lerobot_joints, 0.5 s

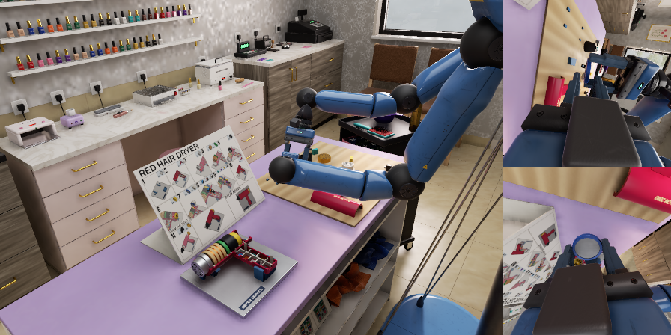R joints -33 45 52 24 -86 99, 572 209 157, -7 44 -89, -91 -39 -12, 54. L joints 30 14 87 66 -98 1, 552 253 168, 39 -82 -42, 7 -43 90, 26. Torso joints 762. Base. Camera -43 1165 730, 57 -68 -46, -78 -63 -4
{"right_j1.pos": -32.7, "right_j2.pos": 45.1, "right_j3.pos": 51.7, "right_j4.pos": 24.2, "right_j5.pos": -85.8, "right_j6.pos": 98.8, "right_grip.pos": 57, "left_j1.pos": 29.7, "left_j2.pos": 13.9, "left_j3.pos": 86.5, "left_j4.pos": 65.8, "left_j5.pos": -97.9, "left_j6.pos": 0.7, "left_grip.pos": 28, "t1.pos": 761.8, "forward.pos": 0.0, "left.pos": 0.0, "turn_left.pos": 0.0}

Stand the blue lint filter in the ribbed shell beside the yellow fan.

{"right_j1.pos": -32.7, "right_j2.pos": 45.1, "right_j3.pos": 51.6, "right_j4.pos": 24.2, "right_j5.pos": -85.8, "right_j6.pos": 98.7, "right_grip.pos": 47, "left_j1.pos": 27.9, "left_j2.pos": 13.6, "left_j3.pos": 85.7, "left_j4.pos": 65.2, "left_j5.pos": -95.7, "left_j6.pos": 0.4, "left_grip.pos": 28, "t1.pos": 761.8, "forward.pos": 0.0, "left.pos": 0.0, "turn_left.pos": 0.0}
